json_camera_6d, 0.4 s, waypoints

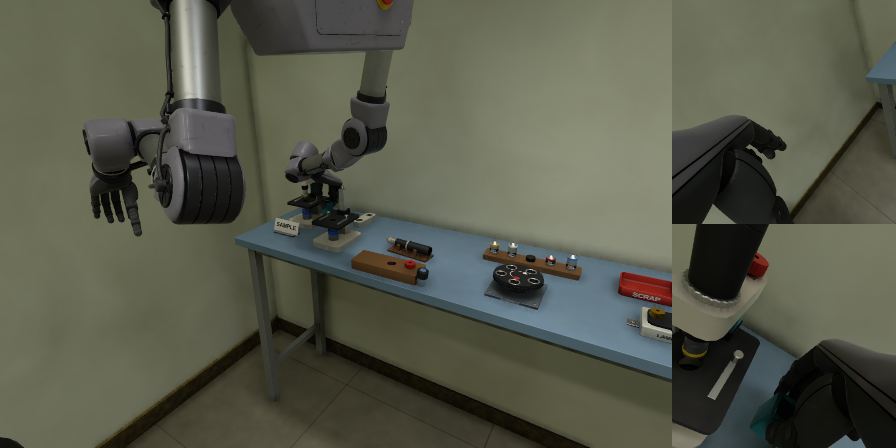R -30 -72 1427, 4 93 37, 69 -29 66, 24, tips 15 27 124, 22 66 125, 5 66 125, -12 41 57, -27 39 52. L -445 -2 876, 5 92 39, 60 28 -75, 96, tips 15 12 123, 26 -105 124, 5 -106 125, -16 -106 122, -40 -102 103. Base. Camera 561, -4 -93 -37
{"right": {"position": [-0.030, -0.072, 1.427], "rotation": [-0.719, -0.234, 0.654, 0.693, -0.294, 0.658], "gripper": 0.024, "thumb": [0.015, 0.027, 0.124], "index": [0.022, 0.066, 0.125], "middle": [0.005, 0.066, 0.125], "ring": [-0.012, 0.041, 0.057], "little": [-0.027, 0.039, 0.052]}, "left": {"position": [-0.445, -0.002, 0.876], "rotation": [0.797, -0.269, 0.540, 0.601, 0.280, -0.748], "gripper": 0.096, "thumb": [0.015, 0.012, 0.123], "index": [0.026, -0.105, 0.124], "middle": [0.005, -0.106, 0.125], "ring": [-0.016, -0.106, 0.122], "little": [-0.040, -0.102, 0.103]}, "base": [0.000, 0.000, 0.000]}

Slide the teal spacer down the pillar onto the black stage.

{"right": {"position": [-0.014, -0.159, 1.357], "rotation": [-0.756, -0.213, 0.619, 0.653, -0.309, 0.691], "gripper": 0.009, "thumb": [0.019, 0.059, 0.112], "index": [0.021, 0.049, 0.119], "middle": [0.005, 0.049, 0.118], "ring": [-0.012, 0.042, 0.056], "little": [-0.027, 0.039, 0.052]}, "left": {"position": [-0.445, -0.002, 0.876], "rotation": [0.797, -0.269, 0.540, 0.601, 0.280, -0.748], "gripper": 0.096, "thumb": [0.015, 0.012, 0.123], "index": [0.026, -0.105, 0.124], "middle": [0.005, -0.106, 0.125], "ring": [-0.016, -0.106, 0.122], "little": [-0.040, -0.102, 0.103]}, "base": [0.000, 0.000, 0.000]}
